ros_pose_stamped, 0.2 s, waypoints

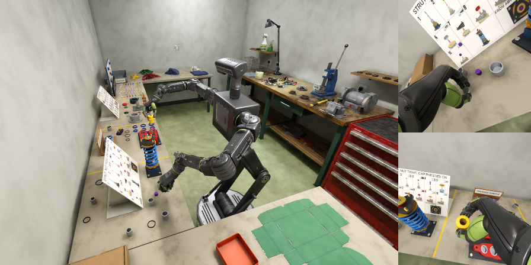R 496 -366 308, 9 49 -87, 98 -19 -1, 31, tips 16 22 124, 24 67 125, 6 68 126, -10 43 56, -22 42 51. L 503 144 74, 0 1 -100, -100 -1 0, 15, tips 15 -30 124, 23 -59 125, 6 -61 125, -10 -43 56, -22 -42 51. Base. Camera 607 951 929, -30 -80 -51, -94 35 0
right_pose: {position: {x: 0.4955, y: -0.3656, z: 0.3078}, orientation: {x: -0.745, y: -0.615, z: -0.196, w: 0.167}}
right_gripper: {position: 0.0310}
right_thumb: {thumb_x: 0.0156, thumb_y: 0.0216, thumb_z: 0.1244}
right_index: {index_x: 0.0237, index_y: 0.0672, index_z: 0.1253}
right_middle: {middle_x: 0.0061, middle_y: 0.0680, middle_z: 0.1256}
right_ring: {ring_x: -0.0103, ring_y: 0.0429, ring_z: 0.0557}
right_little: {little_x: -0.0220, little_y: 0.0417, little_z: 0.0511}
left_pose: {position: {x: 0.5030, y: 0.1442, z: 0.0738}, orientation: {x: -0.709, y: 0.705, z: 0.002, w: 0.003}}
left_gripper: {position: 0.0151}
left_thumb: {thumb_x: 0.0146, thumb_y: -0.0295, thumb_z: 0.1240}
left_index: {index_x: 0.0232, index_y: -0.0586, index_z: 0.1249}
left_middle: {middle_x: 0.0057, middle_y: -0.0607, middle_z: 0.1246}
left_ring: {ring_x: -0.0100, ring_y: -0.0427, ring_z: 0.0560}
left_little: {little_x: -0.0218, little_y: -0.0419, little_z: 0.0510}
base: {forward: 0.0000, left: 0.0000, turn_left: 0.000}

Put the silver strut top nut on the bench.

right_pose: {position: {x: 0.4958, y: -0.3659, z: 0.3079}, orientation: {x: -0.746, y: -0.615, z: -0.196, w: 0.167}}
right_gripper: {position: 0.0164}
right_thumb: {thumb_x: 0.0165, thumb_y: 0.0426, thumb_z: 0.1195}
right_index: {index_x: 0.0219, index_y: 0.0565, index_z: 0.1223}
right_middle: {middle_x: 0.0064, middle_y: 0.0592, middle_z: 0.1228}
right_ring: {ring_x: -0.0106, ring_y: 0.0424, ring_z: 0.0562}
right_little: {little_x: -0.0213, little_y: 0.0409, little_z: 0.0518}
left_pose: {position: {x: 0.5009, y: 0.1557, z: 0.0341}, orientation: {x: -0.704, y: 0.710, z: 0.002, w: 0.004}}
left_gripper: {position: 0.0007}
left_thumb: {thumb_x: 0.0158, thumb_y: -0.0408, thumb_z: 0.1210}
left_index: {index_x: 0.0226, index_y: -0.0531, index_z: 0.1230}
left_middle: {middle_x: 0.0056, middle_y: -0.0548, middle_z: 0.1221}
left_ring: {ring_x: -0.0101, ring_y: -0.0429, ring_z: 0.0558}
left_little: {little_x: -0.0213, little_y: -0.0415, little_z: 0.0512}
base: {forward: 0.0001, left: 0.0000, turn_left: 0.000}
